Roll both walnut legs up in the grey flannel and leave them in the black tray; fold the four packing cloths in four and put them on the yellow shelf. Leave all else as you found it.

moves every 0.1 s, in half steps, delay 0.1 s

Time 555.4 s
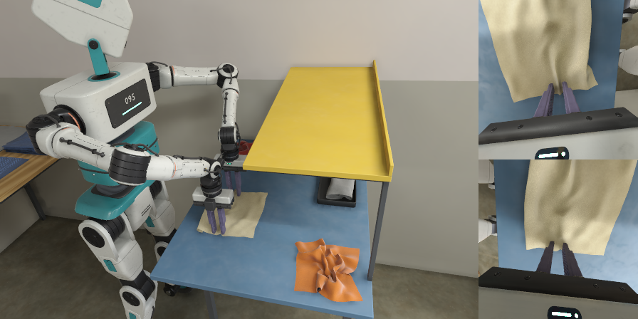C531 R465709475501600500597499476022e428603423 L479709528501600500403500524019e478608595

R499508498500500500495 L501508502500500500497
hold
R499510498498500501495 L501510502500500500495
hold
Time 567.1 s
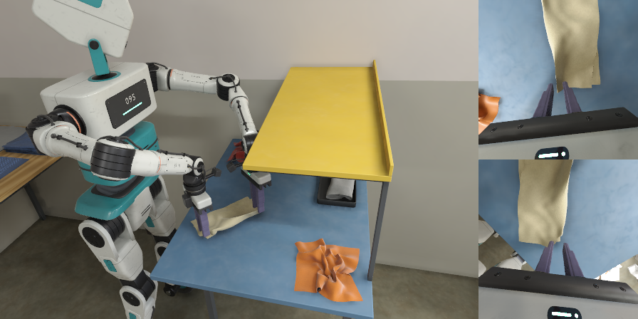C531 R454701468502600496549495413035e423593415 L502701495503600495451505587024e481609564

R508474504497476497500 L486474513494476500500
R513480506502470499500 L476478523499470503500
R517480507504468499500 L468480530501468502500e501480534
R520482508506468498500 L461482535499468504500e501478534
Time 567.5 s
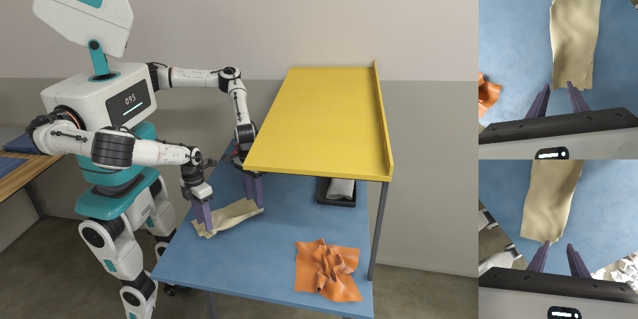C531 R456695469507600494564491424045e424587417 L498695499505600492436510576044e482605574

R522484507506470498500 L457484534499470504500e498486537
R523486507504468499500 L456486532501470504500e498494530
R524488509504468499500 L456490530501468504500e497494527
R522494509504468499500 L460496525501468504500e497496520
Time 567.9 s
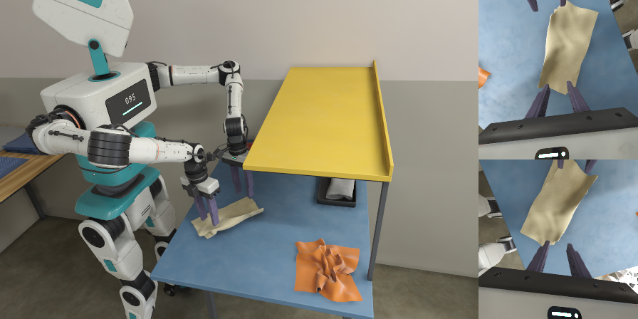C531 R461692471508600500580493441045e423586415 L488692506505600493420509559044e482601582

R518498509504468499500 L465498516499468504500e498498513
R518500509504468501500 L470498511498468505500
R518500509503468503500 L471498508497468503500
R516500509503468501500 L472500505497470503500
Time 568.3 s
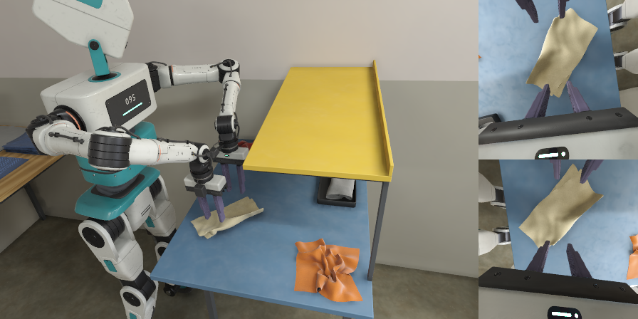C531 R465691473508600505592495462045e423587415 L481691509504600492408507538044e481601586

R514500510503468501500 L472502505497470503500
R517500511503468501500 L472500505497468503500
R517500511501468502500e511506513 L474500505497468503500
R516500509501468502500e511504513 L476500504497468503500
